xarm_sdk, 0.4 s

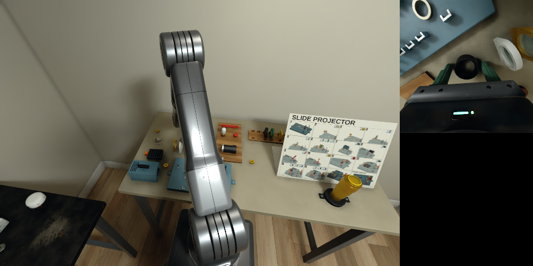R 511 138 19, -1 -1 -100, 42 91 -1, 72. Base. Camera -88 15 751, 70 12 -70, 17 -99 0
arm.set_servo_cartesian([511.4, 138.1, 18.5, -179.6, -0.1, 155.0])
arm.set_gripper_position(556)
base.move(0.0, 0.0, 0.0)

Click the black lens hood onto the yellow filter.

arm.set_servo_cartesian([511.4, 138.4, 18.1, -179.5, -0.2, 155.0])
arm.set_gripper_position(340)
base.move(0.0, -0.1, 0.0)
